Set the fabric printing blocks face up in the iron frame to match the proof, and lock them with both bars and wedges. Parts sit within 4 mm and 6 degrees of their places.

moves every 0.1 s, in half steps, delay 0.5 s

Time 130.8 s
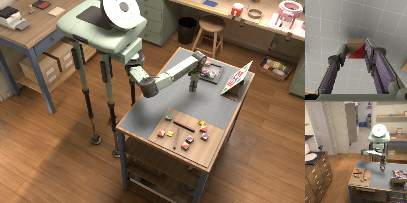C549 R575845588499600500470500405035e503796535

R568498607501504498500
R569500605501506498500
R569500605501506498500
R562500594501506498500
R553500578
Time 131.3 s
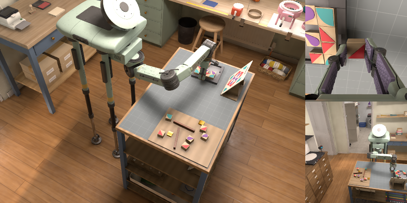C549 R595845621499600500464500407035e537797558

R540500554
R525502532501502498500
R513502511
R506500502
hold
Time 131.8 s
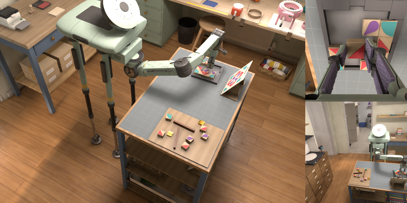C549 R613845649498600500459500409035e554798585

hold
R498508499
R496518499499500497500
R498528499
R498530499500500500500
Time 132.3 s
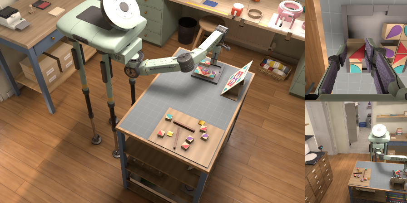C549 R617845655499600500458500409035e556799591

R500528500
R500524500
R502518501
R502512501500500500510
R501506503500500500504
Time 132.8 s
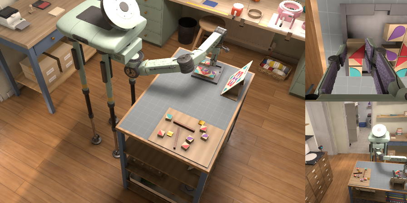C549 R617850655500600500459500409035e556800589

hold
hold
hold
hold
hold
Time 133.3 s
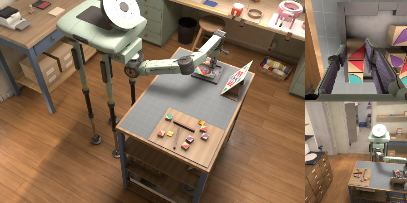C549 R617855655500600500458500409037e556802589

R500492500
R500484500
R500470500
R499460497
R491466488
R483480475500500500504
R468490453500498500500
R453496430
